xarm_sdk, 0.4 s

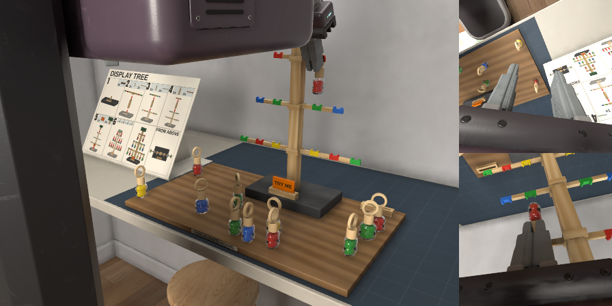R 462 -33 340, 50 2 -87, 1 100 3, 4. L 273 384 341, 0 0 -100, 56 83 0, 46. Base. Camera -295 -415 432, 74 59 -32, 62 -78 -1
right.set_servo_cartesian([462.4, -32.8, 340.2, 177.9, 30.0, 178.5])
right.set_gripper_position(39)
left.set_servo_cartesian([273.4, 384.5, 341.3, -179.9, -0.1, 145.7])
left.set_gripper_position(416)
base.move(0.0, 0.0, 0.0)

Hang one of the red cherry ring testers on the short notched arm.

right.set_servo_cartesian([462.8, -32.6, 339.8, 177.7, 29.9, 178.4])
right.set_gripper_position(193)
left.set_servo_cartesian([276.1, 367.4, 328.1, -179.9, 0.1, 155.5])
left.set_gripper_position(208)
base.move(0.1, 0.1, 0.0)
